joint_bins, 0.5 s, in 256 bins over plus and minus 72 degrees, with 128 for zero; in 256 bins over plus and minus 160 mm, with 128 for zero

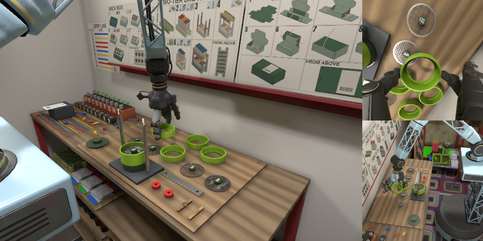R joints -7 47 20 103 -29 29 22, 700 253 879, 9 4 -100, 92 39 10, 94, tips 0 -64 176, 30 106 172, 0 54 178, -30 107 170. Torso joints 556. Base. Camera 81 -400 1275, 69 62 -38, 66 -75 -2

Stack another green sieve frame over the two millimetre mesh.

117 112 117 146 139 122 160 132 128 127 128 128 127 129 128 130 128 128 121 132 128 128 128 128
